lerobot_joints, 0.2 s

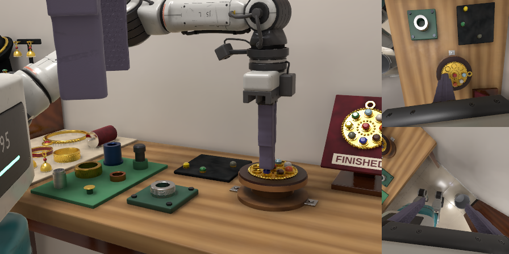R joints 161 37 -112 88 -35 115 -127, 309 -208 303, 0 0 -100, 0 -100 0, 128. L joints 127 31 -119 78 -58 89 11, 523 212 80, 1 0 -100, 47 88 0, 0. Torso joints 212. Base. Camera 357 -511 331, 4 97 -24, 100 -5 -3
{"right_j1.pos": 161.0, "right_j2.pos": 36.9, "right_j3.pos": -112.0, "right_j4.pos": 88.3, "right_j5.pos": -34.6, "right_j6.pos": 115.2, "right_j7.pos": -126.8, "right_grip.pos": 100, "left_j1.pos": 126.6, "left_j2.pos": 31.0, "left_j3.pos": -119.2, "left_j4.pos": 78.0, "left_j5.pos": -58.5, "left_j6.pos": 89.0, "left_j7.pos": 10.6, "left_grip.pos": 0, "t1.pos": 211.7, "forward.pos": 0.0, "left.pos": 0.0, "turn_left.pos": 0.0}

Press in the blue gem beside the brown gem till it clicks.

{"right_j1.pos": 161.0, "right_j2.pos": 36.9, "right_j3.pos": -112.0, "right_j4.pos": 88.3, "right_j5.pos": -34.7, "right_j6.pos": 115.2, "right_j7.pos": -126.9, "right_grip.pos": 100, "left_j1.pos": 126.3, "left_j2.pos": 31.1, "left_j3.pos": -119.3, "left_j4.pos": 78.2, "left_j5.pos": -58.7, "left_j6.pos": 88.6, "left_j7.pos": 10.7, "left_grip.pos": 0, "t1.pos": 211.7, "forward.pos": -0.1, "left.pos": -0.1, "turn_left.pos": 0.0}
